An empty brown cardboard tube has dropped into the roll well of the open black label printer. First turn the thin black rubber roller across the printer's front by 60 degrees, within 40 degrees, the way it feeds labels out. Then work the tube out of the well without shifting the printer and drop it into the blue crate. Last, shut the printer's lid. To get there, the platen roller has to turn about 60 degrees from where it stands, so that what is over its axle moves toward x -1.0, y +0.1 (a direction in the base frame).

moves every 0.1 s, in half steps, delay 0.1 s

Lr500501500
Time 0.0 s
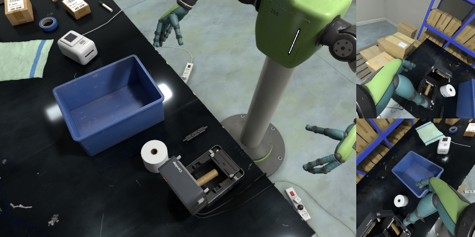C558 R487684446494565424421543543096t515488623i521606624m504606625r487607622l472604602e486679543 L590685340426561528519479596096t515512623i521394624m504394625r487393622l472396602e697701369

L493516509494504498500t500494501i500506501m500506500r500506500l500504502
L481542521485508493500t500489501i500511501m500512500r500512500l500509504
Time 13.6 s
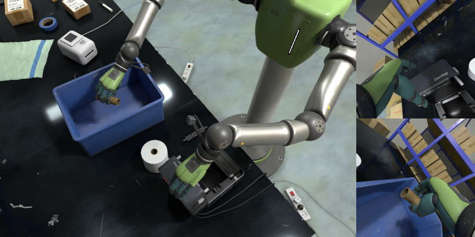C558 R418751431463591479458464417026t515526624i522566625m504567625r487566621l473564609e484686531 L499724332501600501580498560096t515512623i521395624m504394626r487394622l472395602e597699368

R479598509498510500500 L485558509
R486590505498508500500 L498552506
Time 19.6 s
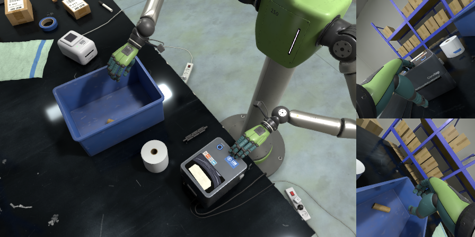C558 R436728445462591482451464421038t515520624i521573625m504574626r487574621l473576609e490680554 L559770380454581465565558549096t516513623i521397625m505398626r487394622l472395602e680741382

L531412482509500487500i500497499m499497500r500499500e513438449
L535418482507500489500i500495498m500493499r500498500
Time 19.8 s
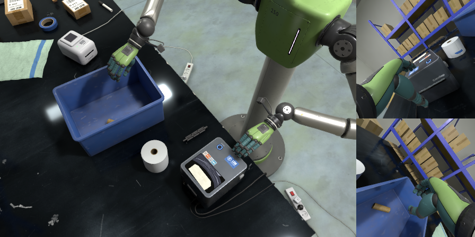C558 R436728445462591482451464421038t515520624i521573625m504574626r487574621l473576609e490680554 L561764379456583467566555551096t516512623i521400626m504401626r487395622l472395602e681737380

L533432484507500491500m500493499
L521460489506500494500
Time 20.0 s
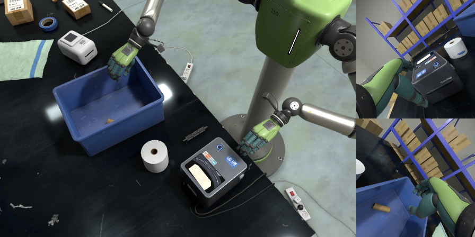C558 R436728445462591482451464421038t515520624i521573625m504574626r487574621l473576609e490680554 L566753376460587470569550553096t516512623i521396624m504396626r487393622l472395602e684727373

L508486495
hold
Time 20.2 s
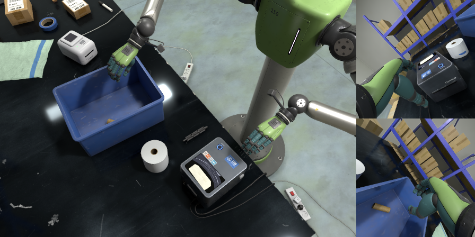C558 R436728445462591482451464421038t515520624i521573625m504574626r487574621l473576609e490680554 L568750375462588471570548553096t516512623i521395624m504394625r487393622l472395602e684725372

hold
hold
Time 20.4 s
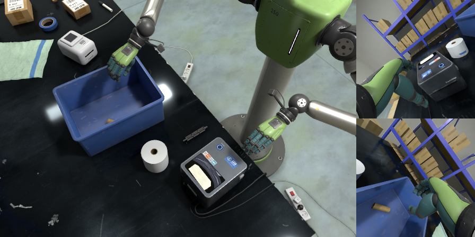C558 R436728445462591482451464421038t515520624i521573625m504574626r487574621l473576609e490680554 L568749375462588471570548553096t516512623i521395624m504394625r487393622l472395602e684725372

hold
hold
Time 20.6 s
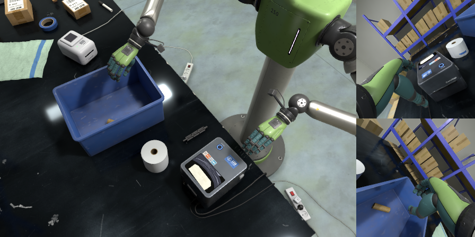C558 R436728445462591482451464421038t515520624i521573625m504574626r487574621l473576609e490680554 L568750375462588471570548553096t516512623i521395624m504394625r487393622l472395602e684725372

hold
hold
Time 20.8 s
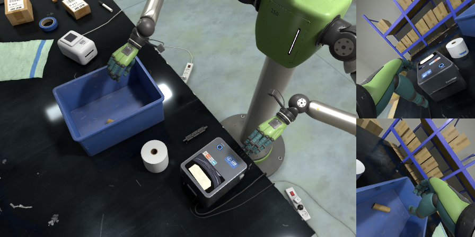C558 R436728445462591482451464421038t515520624i521573625m504574626r487574621l473576609e490680554 L568750375462588471570548553096t516512623i521395624m504394625r487393622l472395602e684725372

hold
hold
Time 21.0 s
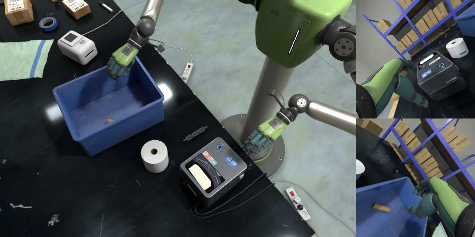C558 R436728445462591482451464421038t515520624i521573625m504574626r487574621l473576609e490680554 L568750375462588471570548553096t516512623i521395624m504394625r487393622l472395602e684725372

hold
hold
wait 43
done
